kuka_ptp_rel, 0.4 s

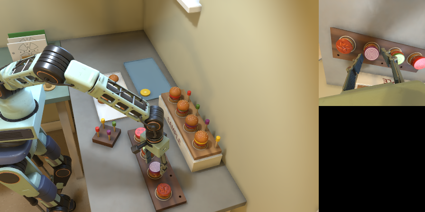R joints 45 52 27 83 -24 49 -50, 561 -252 77, 6 4 -100, -63 78 -1, 66. Torso joints 427. Base. Camera 426 -918 1044, 15 71 -69, 99 -16 4

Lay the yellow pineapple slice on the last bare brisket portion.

PTP_REL {A1 -2.93, A2 -4.60, A3 1.48, A4 4.36, A5 0.25, A6 0.60, A7 7.25}
